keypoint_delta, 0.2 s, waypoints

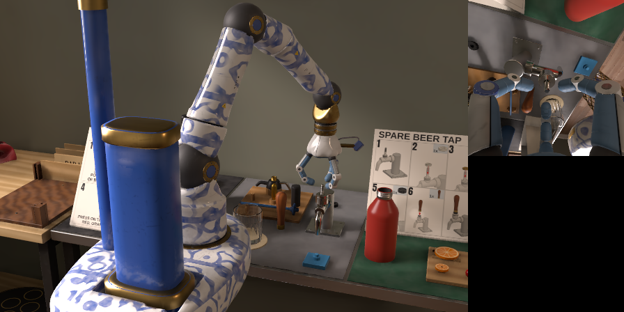R 236 621 1499, 0 100 0, -58 0 -81, 43, tips 0 -30 133, 25 15 132, -25 15 133. Base. Camera 786, 0 34 94, 100 1 0

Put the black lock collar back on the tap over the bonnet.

R506481526490498502521500504t500504499i497498499m503498498 B500500500
